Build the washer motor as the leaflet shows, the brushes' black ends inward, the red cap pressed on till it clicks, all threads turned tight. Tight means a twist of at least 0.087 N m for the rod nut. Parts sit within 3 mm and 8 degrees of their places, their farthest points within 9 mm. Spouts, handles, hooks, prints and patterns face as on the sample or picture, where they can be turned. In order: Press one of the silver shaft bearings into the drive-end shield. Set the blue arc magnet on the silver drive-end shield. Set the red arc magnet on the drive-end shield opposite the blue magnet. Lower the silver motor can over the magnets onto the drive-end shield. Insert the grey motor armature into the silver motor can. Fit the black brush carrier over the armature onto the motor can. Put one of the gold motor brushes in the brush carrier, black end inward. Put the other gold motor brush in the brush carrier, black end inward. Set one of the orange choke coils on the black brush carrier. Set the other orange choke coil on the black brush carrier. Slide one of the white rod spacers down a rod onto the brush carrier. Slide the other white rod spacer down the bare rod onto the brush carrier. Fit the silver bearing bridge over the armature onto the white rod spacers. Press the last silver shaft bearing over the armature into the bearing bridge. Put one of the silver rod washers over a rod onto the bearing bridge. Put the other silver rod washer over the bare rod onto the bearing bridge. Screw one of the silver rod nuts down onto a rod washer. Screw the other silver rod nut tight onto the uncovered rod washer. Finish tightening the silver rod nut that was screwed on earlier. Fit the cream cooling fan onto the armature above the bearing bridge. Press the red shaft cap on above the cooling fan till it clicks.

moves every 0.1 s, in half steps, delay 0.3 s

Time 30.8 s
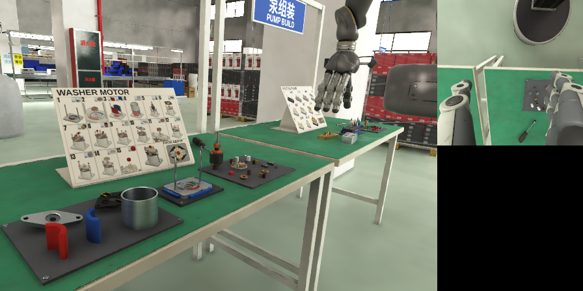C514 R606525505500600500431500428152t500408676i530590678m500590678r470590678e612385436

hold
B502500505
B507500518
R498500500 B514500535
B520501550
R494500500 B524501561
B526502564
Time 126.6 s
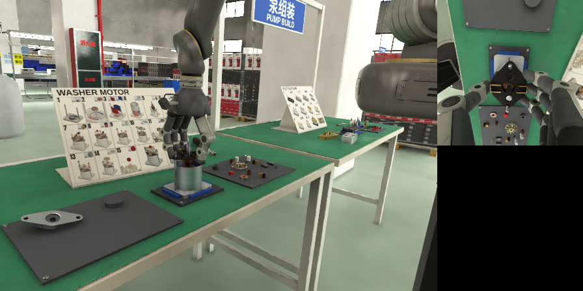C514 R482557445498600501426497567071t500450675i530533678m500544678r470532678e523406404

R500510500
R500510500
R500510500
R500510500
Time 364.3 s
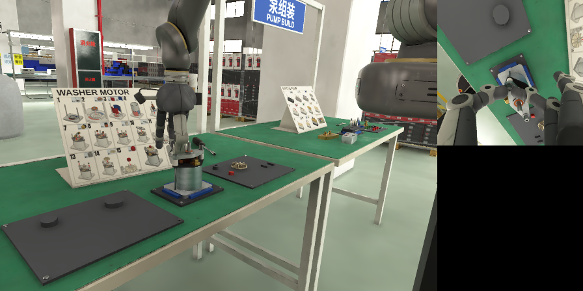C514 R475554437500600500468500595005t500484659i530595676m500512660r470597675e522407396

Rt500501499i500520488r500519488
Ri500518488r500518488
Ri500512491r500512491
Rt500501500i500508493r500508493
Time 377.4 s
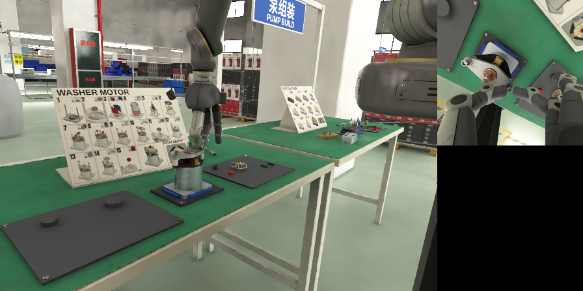C514 R491553454500600500520500598010t500482659i530601674m500515661r470601673e522407400

Ri500509493
Rr500502498
R500490500r500502498
R500478500t500496499m500504500r500503497
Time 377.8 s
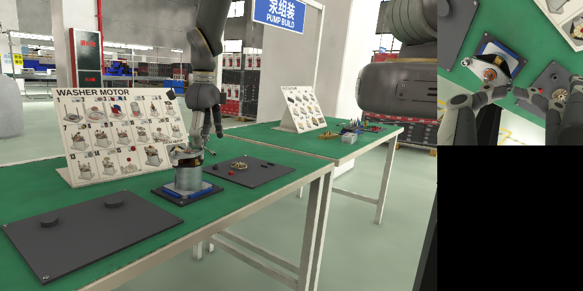C514 R491553454500600500520500598009t500482658i530620661m500515660r470622659e522407400

R502460502t500488499m500513500
R506448508500498500500t500480501m500521502
R522448531500494500500t500481505m500519505
R541458556500492500500
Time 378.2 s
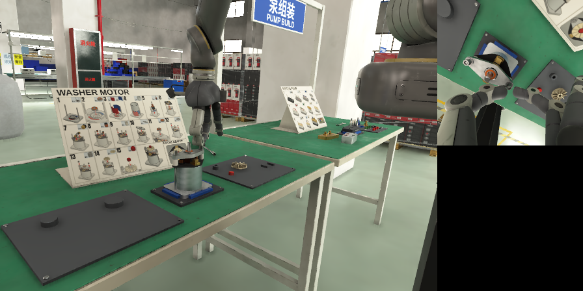C514 R491551454500600500520499598010t500482658i530624657m500515660r470622659e523406399

R552474575500492500500
R555486579498490500500
R554494577498490500500t500499500e509500552
R554500577500490498500e507506552
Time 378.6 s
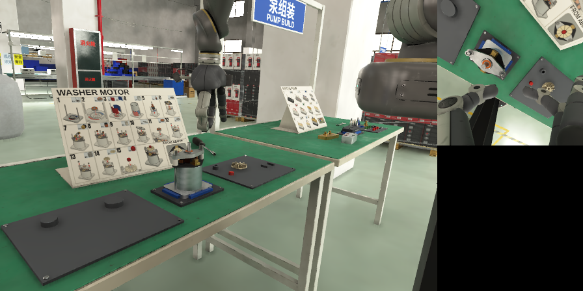C514 R496541460500600501517499599049t500463661i530624657m500536664r470622659e529399401

R554510577502488498500e507510558
R554522575500488500500e506516564
R550540569500490500500
R541556560502490500500
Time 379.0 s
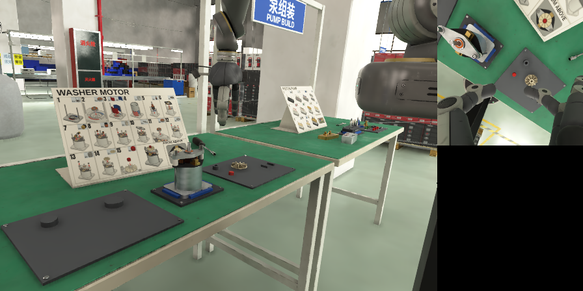C514 R508539478500600500509500600053t500461663i530624657m500537665r470622659e532399413

R533572548502490500500
R526582535500490500500t500500501
R515582523500490502500
R509576514502492502500
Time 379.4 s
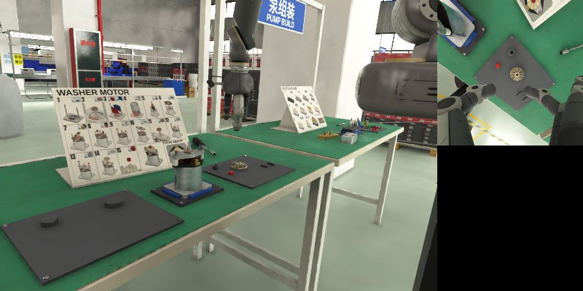C514 R519547493500600500500500600053t500461662i530624657m500537665r470622659e532405428

R506564506502494500500
R502550502502496500500
R498532500502498502500
R502518500
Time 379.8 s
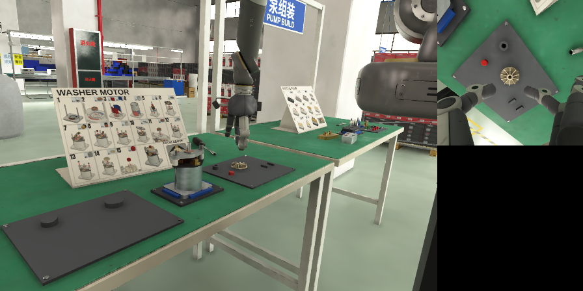C514 R523565499500600499493501600053t500460663i530624657m500537665r470622659e531416442

R502508500
hold
hold
hold
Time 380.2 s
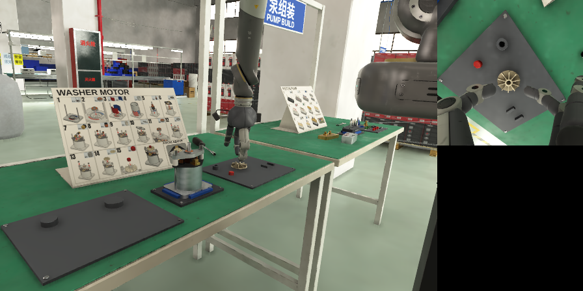C514 R523573499500600500491500600053t500461663i530624657m500537665r470622659e530421446

R500506498500498500500
R500512498
R500518498
R500520498
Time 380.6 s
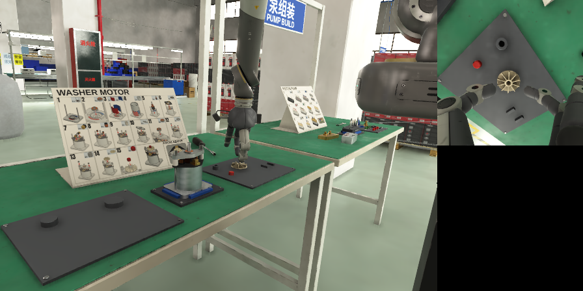C514 R523573499500600501490499600053t500461663i530624657m500537665r470622659e530421446

R500520498
R500520500
R500518500
R500514500
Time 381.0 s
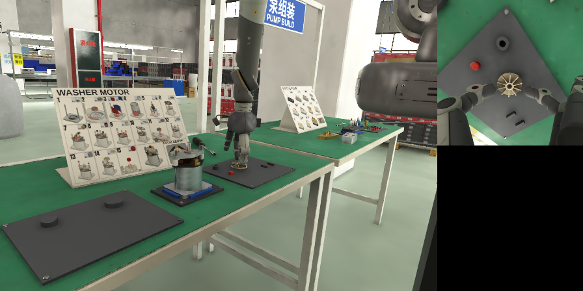C514 R523578499500600500490500599053t500461663i530624657m500537665r470622659e529423448

R500510500
R500506500
hold
Rt500502497m500496495r500503497
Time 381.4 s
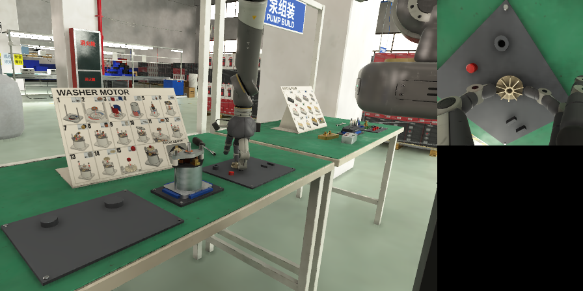C514 R523581499500600500490500599053t500461663i530624657m500537665r470622659e529426449

R500504500t500505495
Rm500496496
Rm500496499r500503497
Rt500499503r500502498
Rt500499503i500497503m500496499r500499500
